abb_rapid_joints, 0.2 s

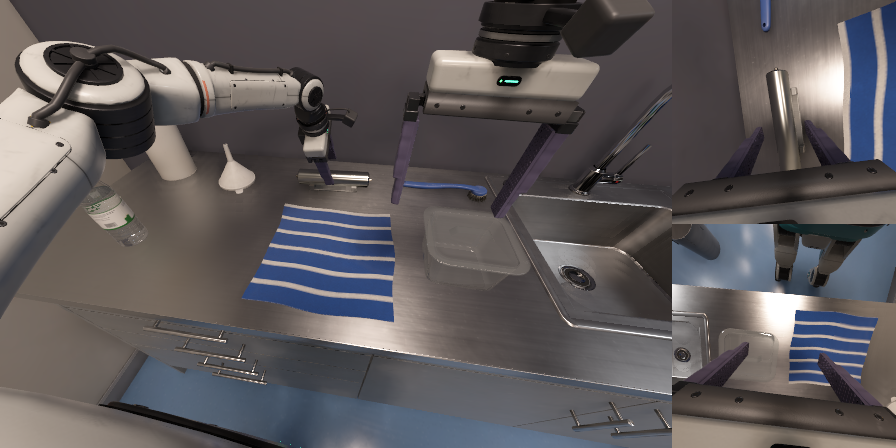R joints 120 24 -94 90 -62 98 -113, 432 -83 1144, 0 0 -100, 0 100 0, 128. L joints 105 15 -122 51 110 -54 127, 727 156 988, 43 -9 -90, -90 -11 -42, 76. Torso joints 378. Base. Camera 149 17 1350, 69 15 -71, 21 -98 0
T_ROB_R: MoveAbsJ [120.5,24.0,-93.9,90.1,-62.1,98.3,-112.7], vmax, fine, tool0;
T_ROB_R: g_MoveTo 128.0;
T_ROB_L: MoveAbsJ [104.7,15.0,-121.8,50.5,109.8,-53.9,127.5], vmax, fine, tool0;
T_ROB_L: g_MoveTo 76.1;
Set_torso [378.0];
Set_base [0.0,0.0,0.0];

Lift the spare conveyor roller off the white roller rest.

T_ROB_R: MoveAbsJ [120.5,24.0,-93.8,90.2,-62.0,98.3,-112.6], vmax, fine, tool0;
T_ROB_L: MoveAbsJ [100.5,12.7,-120.5,44.2,110.1,-53.6,124.2], vmax, fine, tool0;
T_ROB_L: g_MoveTo 58.1;
Set_base [-0.2,0.1,0.0];
